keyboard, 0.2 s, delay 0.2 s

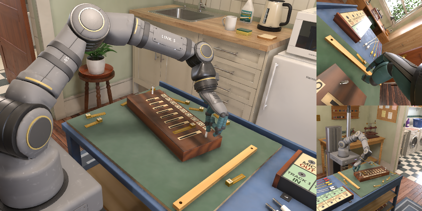R 172 430 625, -12 99 -10, 53 -2 -85, 6, tips 13 27 104, 13 53 105, 6 37 62. Base. Camera 540, 2 49 87, 100 -5 0

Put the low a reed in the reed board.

> d12 f19 s31 q1 j1 z3
